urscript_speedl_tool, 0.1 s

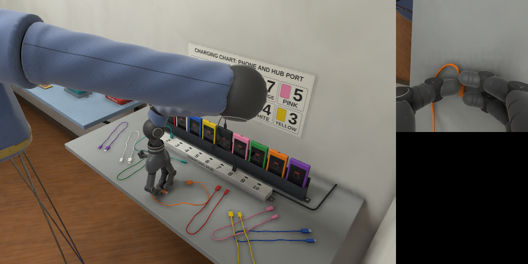R -138 801 824, 4 99 -11, 51 7 86, 0, tips 0 -14 161, 15 5 161, -15 12 158. Base. Camera 1661, 0 54 84, 100 -1 0

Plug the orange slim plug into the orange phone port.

speedl(in_tool([0.000, 0.000, 0.000, 0.00, 0.00, 0.00]), a=5)
rq_move(255)
set_thumb([0.000, 0.000, 0.000])
set_index([0.000, 0.000, 0.000])
set_middle([0.000, 0.000, 0.000])
set_base([0.000, 0.000, 0.00])
